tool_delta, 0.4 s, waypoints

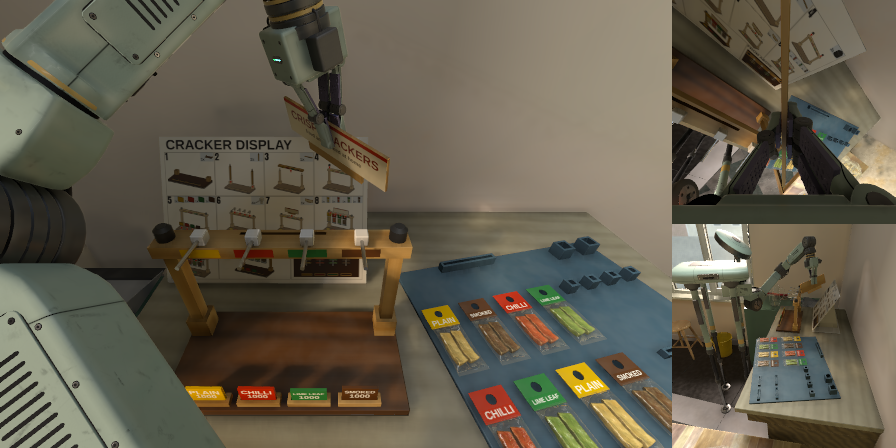R -9 143 424, 23 95 19, 72 -30 62, 4. Base. Head -20 36. Camera 492, 0 59 81, 100 0 0

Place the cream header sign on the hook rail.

R487438482510495446496 E499500
